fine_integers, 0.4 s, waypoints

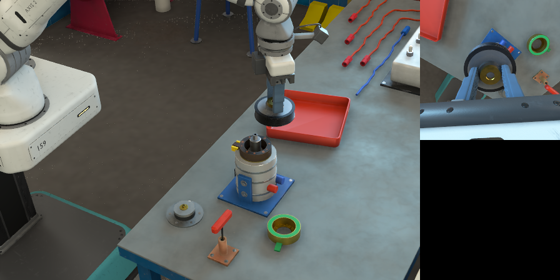R 699 142 222, -1 -1 -100, 65 -76 0, 36. Camera 1184 -835 971, -44 66 -61, 86 51 -6
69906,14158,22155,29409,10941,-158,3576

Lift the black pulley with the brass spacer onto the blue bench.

73731,21389,14493,27816,14541,-145,2595
